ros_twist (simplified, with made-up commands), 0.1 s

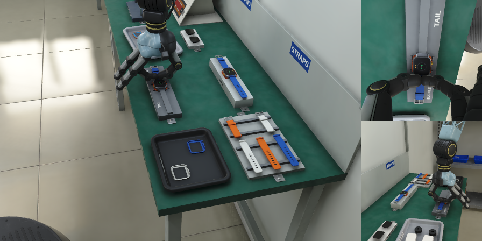R 689 52 28, 1 0 -100, -95 32 -1, 0, tips 0 -12 153, 30 124 157, 0 7 155, -30 124 157. Camera 183 -830 712, 43 63 -64, 84 -55 2

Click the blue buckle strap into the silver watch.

twist: {linear: {x: 0.001, y: 0.001, z: 0.079}, angular: {x: 0.00, y: 0.00, z: 0.00}}
gripper: {position: 0.028}
thumb: {thumb_x: 0.000, thumb_y: -0.050, thumb_z: 0.003}
index: {index_x: 0.000, index_y: 0.000, index_z: 0.000}
middle: {middle_x: 0.000, middle_y: 0.034, middle_z: 0.000}
ring: {ring_x: 0.000, ring_y: 0.000, ring_z: 0.000}
